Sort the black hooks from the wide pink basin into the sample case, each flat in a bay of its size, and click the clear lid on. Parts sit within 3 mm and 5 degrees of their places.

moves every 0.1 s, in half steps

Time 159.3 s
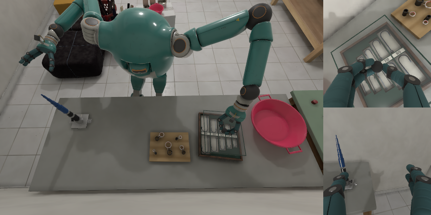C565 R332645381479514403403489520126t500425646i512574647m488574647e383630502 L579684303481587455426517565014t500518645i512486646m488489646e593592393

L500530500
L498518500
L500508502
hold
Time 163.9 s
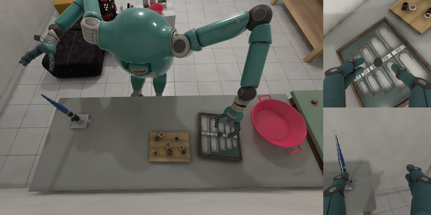C565 R332645381479514403403489520126t500425646i512574647m488574647e383630502 L579685305482588455427519566065t500542646i512461647m488460647e592591393

L510430524
L510430524
L509434522e489490550
L508448517
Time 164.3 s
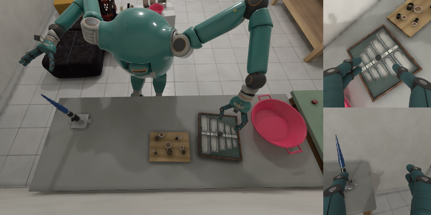C565 R332646381479514403403489520126t500425646i512574647m488574647e383630502 L581670311482588455427519566069t500544646i512457647m488457646e589587405

L505466511
L503482505
hold
hold
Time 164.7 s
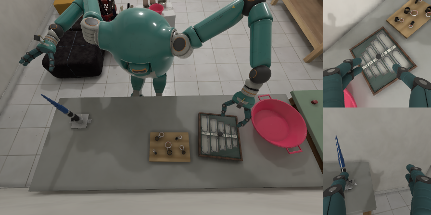C565 R332645381479514403403489520126t500425646i512574647m488574647e383630502 L582665312482588455427518566069t500544646i512457647m488457646e588586408

hold
hold
hold
hold
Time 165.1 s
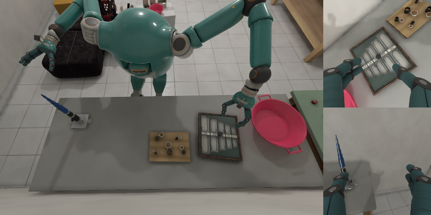C565 R332645381479514403403489520126t500425646i512574647m488574647e383630502 L582665312482588455427518566069t500544646i512457647m488457646e588586408

hold
hold
hold
hold
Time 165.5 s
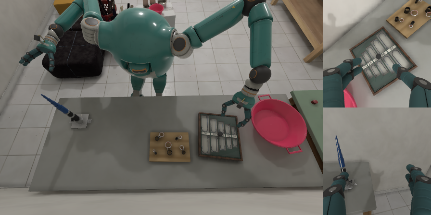C565 R332645381479514403403489520126t500425646i512574647m488574647e383630502 L582665312482588455427518566069t500544646i512457647m488457646e588586408

done
